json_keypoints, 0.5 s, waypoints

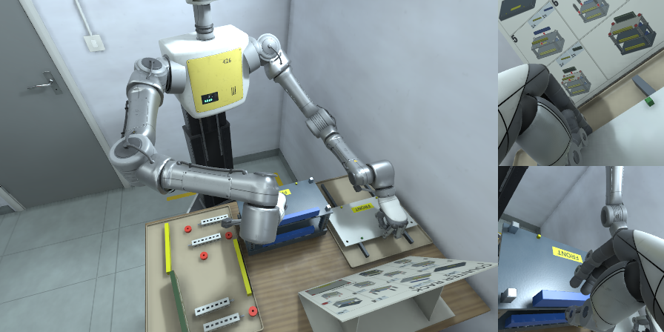R 657 -94 224, -3 19 -98, -69 70 16, 23, tips 15 31 135, 26 70 136, 7 70 136, -11 43 71. L 823 290 32, 21 -4 -98, -95 24 -21, 0, tips 22 -47 87, 19 -51 134, 7 -47 81, -11 -43 72. Base. Camera 1000 -354 871, -62 34 -71, 50 87 -2
{"right": {"points": [661.2, -117.2, 341.6, 672.1, -109.5, 220.4, 642.1, -79.2, 227.3], "thumb": [15.2, 30.7, 134.7], "index": [25.9, 69.9, 135.8], "middle": [7.0, 70.1, 135.7], "ring": [-10.6, 43.3, 71.3]}, "left": {"points": [798.5, 294.8, 149.2, 813.7, 292.1, 29.7, 832.7, 287.3, 33.9], "thumb": [22.4, -47.4, 86.8], "index": [18.9, -50.5, 134.1], "middle": [6.7, -46.8, 80.6], "ring": [-11.1, -43.1, 71.6]}, "base": [0.0, 0.0, 0.000]}

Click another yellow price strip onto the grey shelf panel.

{"right": {"points": [670.4, -156.4, 324.5, 671.8, -156.3, 202.6, 655.0, -117.5, 210.0], "thumb": [15.1, 30.1, 134.6], "index": [25.4, 70.3, 135.8], "middle": [7.0, 70.5, 135.8], "ring": [-10.7, 43.4, 70.9]}, "left": {"points": [682.9, 324.0, 149.1, 697.6, 320.9, 29.6, 716.6, 316.1, 33.7], "thumb": [22.2, -47.6, 86.8], "index": [18.0, -51.5, 134.1], "middle": [6.7, -46.8, 80.5], "ring": [-11.1, -43.1, 71.5]}, "base": [0.1, -0.1, 0.000]}
